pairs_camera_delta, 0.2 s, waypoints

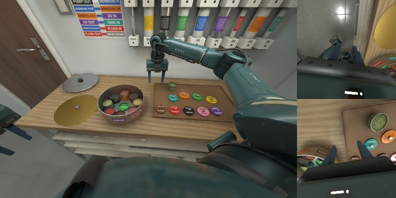R 45 -110 590, 0 71 70, 100 -3 2, 64. L -393 134 297, 1 72 70, 32 -66 68, 36. Base. Head -26 44. Camera 1252, 0 -72 -70

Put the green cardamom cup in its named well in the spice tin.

R: position x=+48 y=-3 z=+19 rotation rx=+0.0 ry=+0.2 rz=+0.2 | L: position x=+0 y=+0 z=-1 rotation rx=+0.2 ry=+0.6 rz=+0.5 | base forward=-1 left=+0 turn_left=+0.0 | head pan=+0.3 tilt=-0.1
